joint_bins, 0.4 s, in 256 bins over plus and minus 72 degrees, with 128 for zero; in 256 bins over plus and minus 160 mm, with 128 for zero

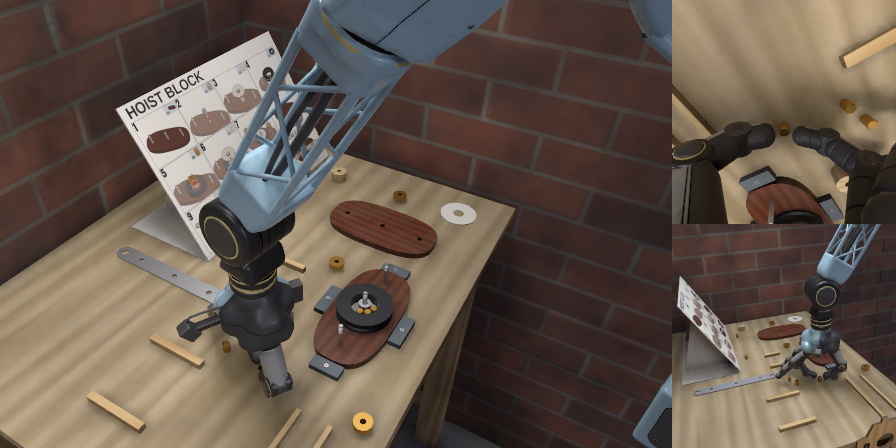R joints -51 50 -21 105 33 30 24, 592 375 15, 1 0 -100, 96 -27 1, 17, tips 0 -21 158, 30 125 156, 0 19 160, -30 124 157. Torso joints 620. Camera 160 645 688, 56 -54 -63, -68 -73 2

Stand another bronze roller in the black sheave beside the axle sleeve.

128 128 128 128 128 128 128 10 128 133 128 128 128 128 128 123 128 128 128 128 128
